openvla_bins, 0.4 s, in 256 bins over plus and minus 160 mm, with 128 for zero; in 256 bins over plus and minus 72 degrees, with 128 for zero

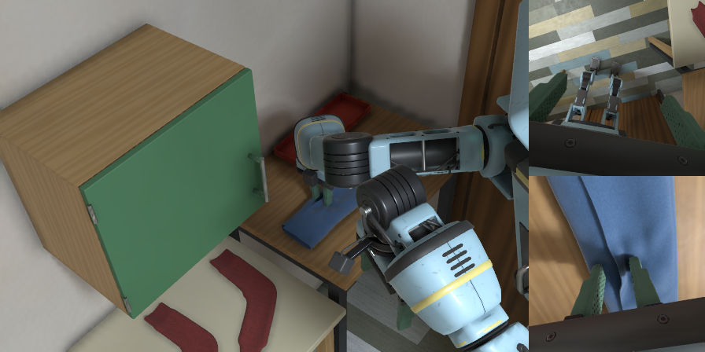R 147 55 1706, 12 73 67, 72 41 -57, 30. L 185 178 1028, 9 72 69, -34 -63 70, 110. Base. Camera 1266, -8 -72 -69

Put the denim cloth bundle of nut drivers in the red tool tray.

128 130 130 128 128 128 69 128 128 128 128 128 128 255 128 128 128
